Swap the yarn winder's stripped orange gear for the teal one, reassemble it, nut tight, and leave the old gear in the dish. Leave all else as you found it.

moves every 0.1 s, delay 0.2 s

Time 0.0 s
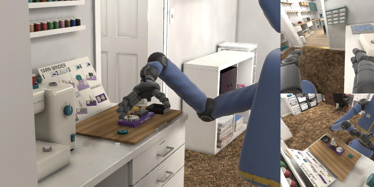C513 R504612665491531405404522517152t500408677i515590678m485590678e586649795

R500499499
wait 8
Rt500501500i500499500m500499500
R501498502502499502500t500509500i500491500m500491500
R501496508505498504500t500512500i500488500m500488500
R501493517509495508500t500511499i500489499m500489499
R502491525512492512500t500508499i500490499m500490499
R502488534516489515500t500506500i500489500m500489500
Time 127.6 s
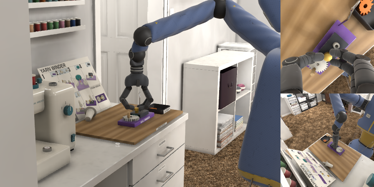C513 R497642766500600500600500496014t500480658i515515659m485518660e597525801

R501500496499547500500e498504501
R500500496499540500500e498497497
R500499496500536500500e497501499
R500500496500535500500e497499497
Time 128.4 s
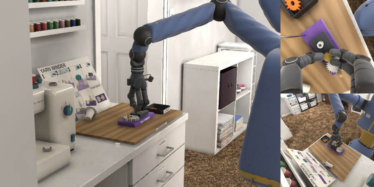C513 R498642766500600500532500405014t500480658i515515659m485518660e597526802

R498499497500534500500e498496496
R498499497500535500500
R498500497499535500500e498509504
R498500497499535501500e499500499
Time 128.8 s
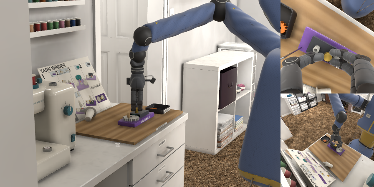C513 R498642766500600501483501401014t500480658i515515659m485518660e597526802

R498499498500535500500e498496496
R498499498500535500500
R497499498500535500500e497510504
R497499499500535500500e498504501
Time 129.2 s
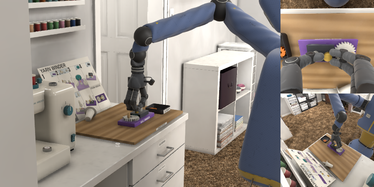C513 R498642766500600500438500421014t500480658i515515659m485518660e597527802

R498499499500535500500
R498499499500535500500e498497497
R498499500500529500500e499492494
R500499500501487500500t500508496i500499499e500505503
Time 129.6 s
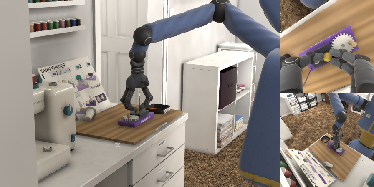C513 R498642765500600500408500460014t500480658i515514659m485519660e597527803

hold
R500499500
R499498499500499500500
hold
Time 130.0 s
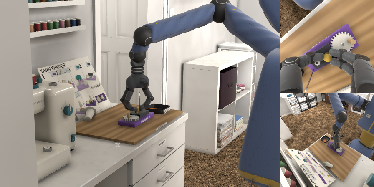C513 R498642766500600500411500455014t500480658i515514659m485519660e597528803

R500499498
hold
hold
hold
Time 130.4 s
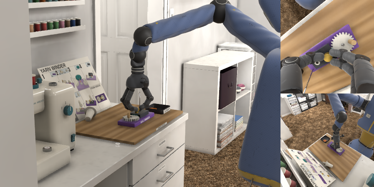C513 R498642765500600500410500456014t500480658i515514659m485519660e598528803

R500498499t500504498m500495498e499498498
R500498499500500500500t500501500i500499500m500499500e499494496
Rt500499500i500501500m500501500e498496496
R499498499t500498500i500503500m500502500
R499495499500499500500t500496500i500504500m500503500e499495496
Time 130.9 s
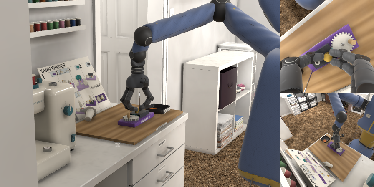C513 R498642766500600500410500456016t500479659i515515659m485520661e598526802

R499492499501498500500t500494499i500509500m500506499e499491493
R499492499501498500500t500494500i500509501e498501499
Rt500497500m500503500e498515508
Re497524513
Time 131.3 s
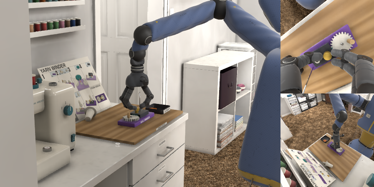C513 R498640765500600500411500454028t500473658i515523659m485525660e598524801

Re497526513
Re497526512
Re496527511
R497495498502495500500t500495500i500505500m500505500
